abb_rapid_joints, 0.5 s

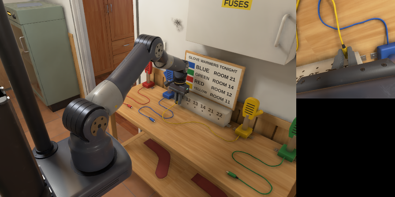R joints -13 72 44 0 64 11, 671 138 46, -1 0 -100, -3 100 0, 13. Torso joints 548. Base. Camera -135 -523 699, 56 64 -52, 75 -66 -1
MoveAbsJ [-12.7,72.0,43.9,0.1,64.3,11.2], vmax, fine, tool0;
g_MoveTo 13.4;
Set_torso [547.8];
Set_base [0.0,0.0,0.0];

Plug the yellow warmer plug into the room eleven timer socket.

MoveAbsJ [-12.6,73.9,39.7,0.1,66.6,11.0], vmax, fine, tool0;
g_MoveTo 0.0;
Set_base [0.1,-0.3,0.0];
